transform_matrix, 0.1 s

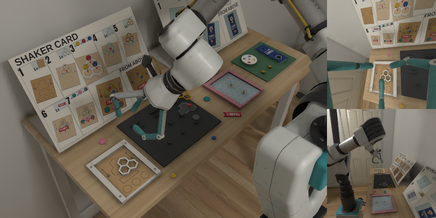R 447 153 155, 52 37 -77, -30 -77 -57, 48, tips 0 -30 167, 26 15 168, -26 15 168. Camera -87 468 808, 54 -46 -71, -65 -76 0
matrix: 0.804 -0.297 0.515 0.447 -0.522 -0.768 0.372 0.153 0.285 -0.568 -0.772 0.155; gripper: 0.048; thumb: 0.000 -0.030 0.167; index: 0.026 0.015 0.168; middle: -0.026 0.015 0.168

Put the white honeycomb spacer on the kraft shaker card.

matrix: 0.847 -0.368 0.383 0.431 -0.485 -0.830 0.275 0.165 0.216 -0.419 -0.882 0.111
